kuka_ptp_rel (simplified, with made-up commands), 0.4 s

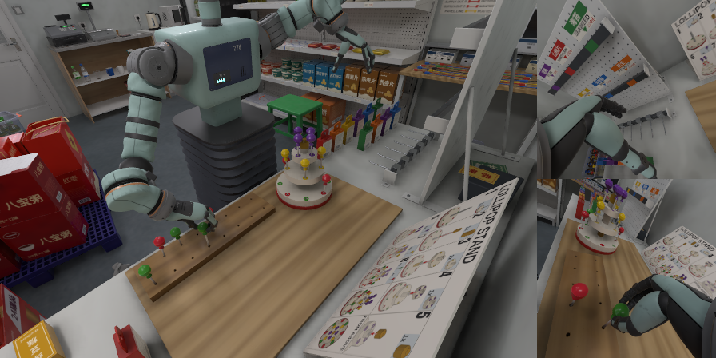R joints 12 31 24 101 115 -131 7, 389 -368 113, -17 15 -97, 68 74 0, 19, tips 13 24 104, 18 56 105, 3 55 105. L joints 111 74 -84 130 117 -115 147, 420 201 358, 0 0 -100, -87 -50 0, 81, tips 13 10 103, 18 -89 104, 3 -90 105. Torso joints 295. Base. Camera 838 -525 577, -60 52 -61, 69 72 -7

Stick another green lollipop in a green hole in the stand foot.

R: PTP_REL {A1 2.95, A2 -2.02, A3 -5.67, A4 6.74, A5 -4.29, A6 2.80, A7 9.80}
R: GRIP(4.5)
L: PTP_REL {A1 -0.10, A2 -0.01, A3 0.00, A4 -0.02, A5 -0.11, A6 0.05, A7 -0.04}
